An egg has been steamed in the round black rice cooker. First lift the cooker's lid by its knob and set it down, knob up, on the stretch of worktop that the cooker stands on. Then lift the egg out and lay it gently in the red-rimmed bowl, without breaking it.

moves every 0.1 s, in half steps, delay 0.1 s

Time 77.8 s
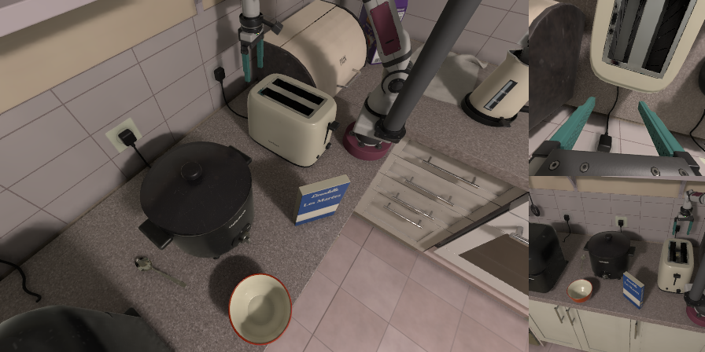C556 R487627443500600500456500410080

hold
R496502496500498502500
R487504489503494506500
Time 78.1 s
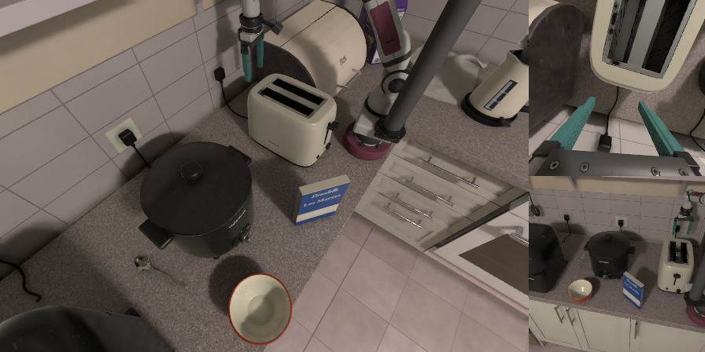C556 R487627443500600500456500410080

R474508476505490512500
R461510463507484515497
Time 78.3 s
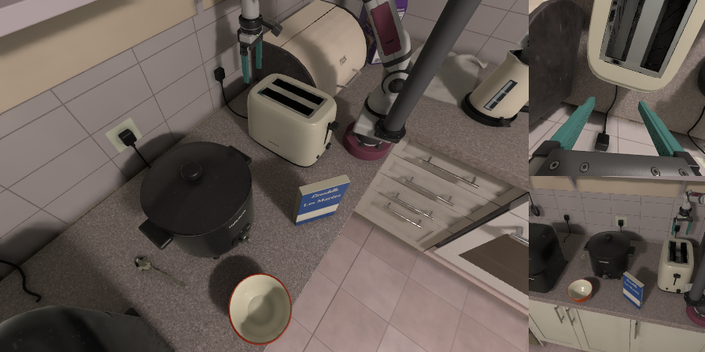C556 R486628441497600501458500409080

R453508444508480519500
R451504420508478523500
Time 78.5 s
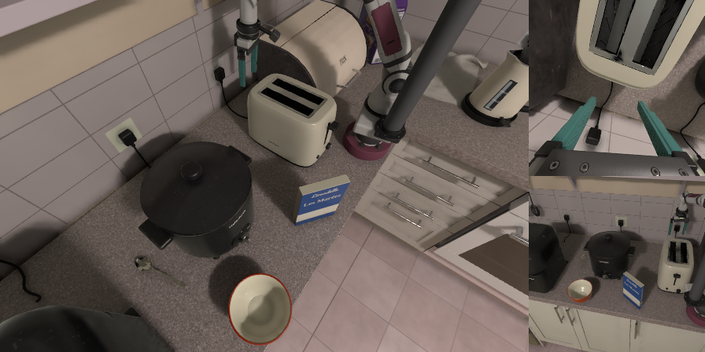C556 R481629437492600504464500407077

R457492401506482524500
R469480392504484520500
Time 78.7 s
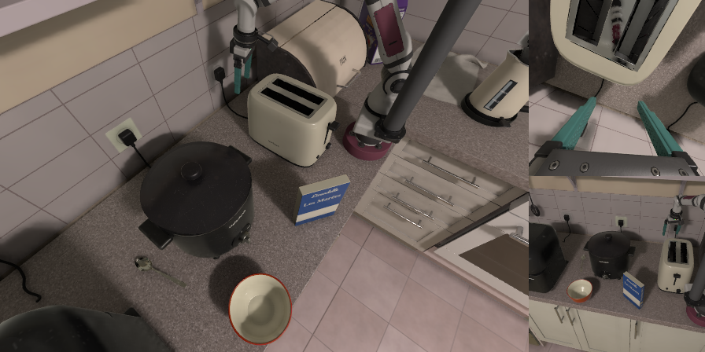C556 R476629428483598506471501404077

R476474390501486516500
R478474387501488514500
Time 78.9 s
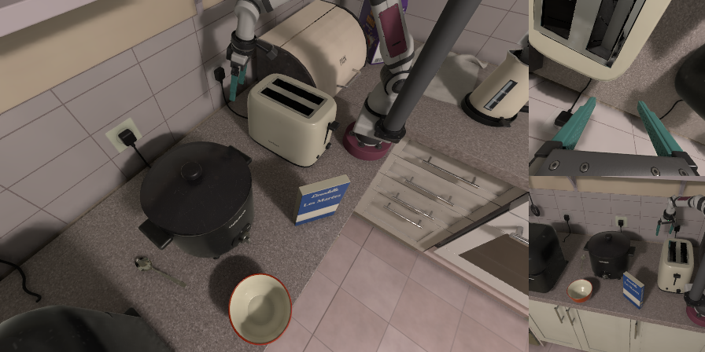C556 R473627417477597506476501403077

R480474385501488512500
R480474385501488512497
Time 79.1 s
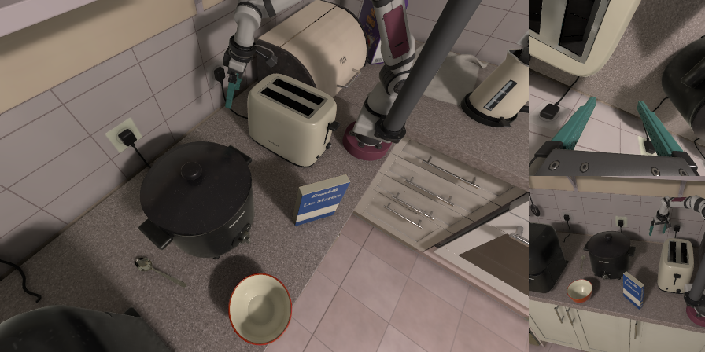C556 R471624405472596506480501402077

R480472385501488514500
R480472385499488514500
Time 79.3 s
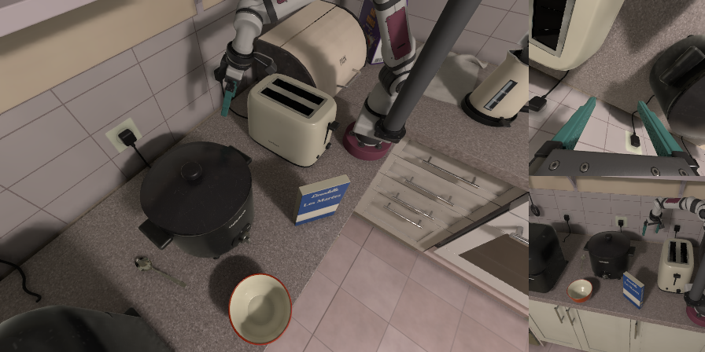C556 R469622393468594506484501401076

R480472385499488514500
R478474385499488514500
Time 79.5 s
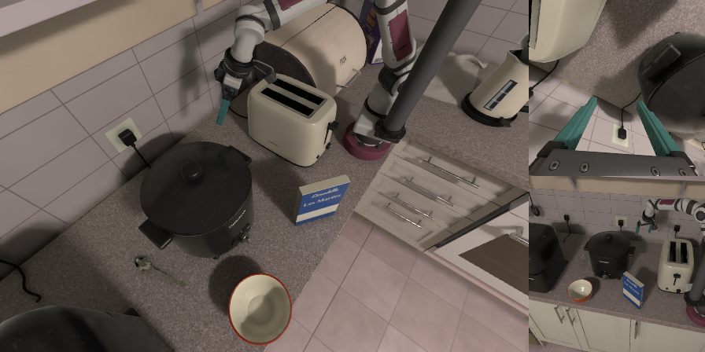C556 R467619382463593505488501401074

R478474385499488514500
R480472385499486514500
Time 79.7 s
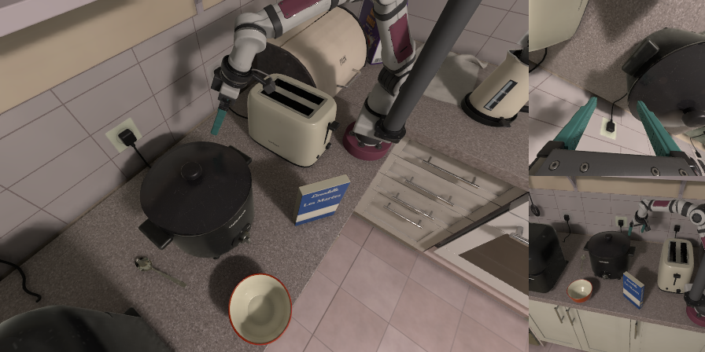C556 R465616370458591504492501400074

R480472385499486514500
R480472385497488514497
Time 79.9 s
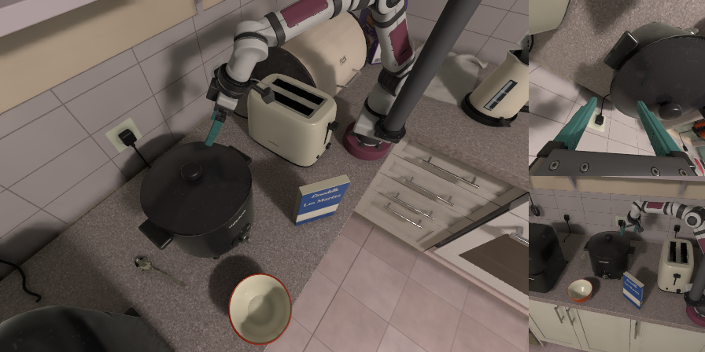C556 R463614361455589503495501400074

R481474391497488514500
R481476401497488512500
